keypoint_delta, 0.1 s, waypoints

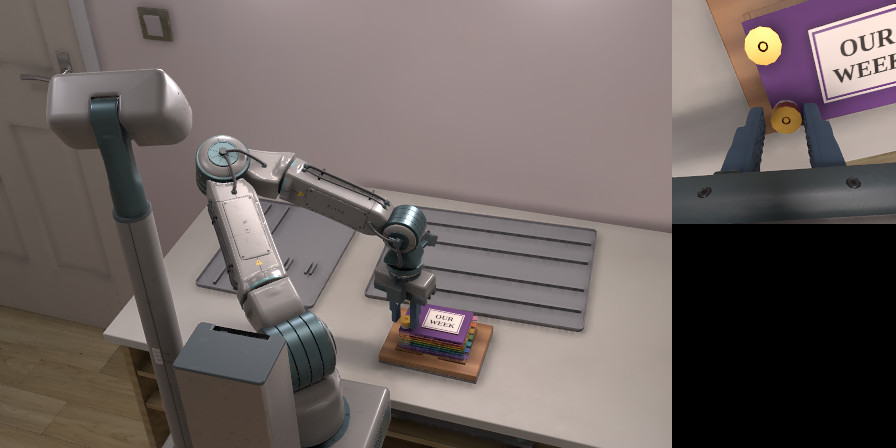R 60 1194 1293, -1 100 1, 85 1 -53, 30. Base. Camera 1285, -4 59 80, 100 6 0

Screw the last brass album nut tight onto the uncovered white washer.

R501500501513500488486500511
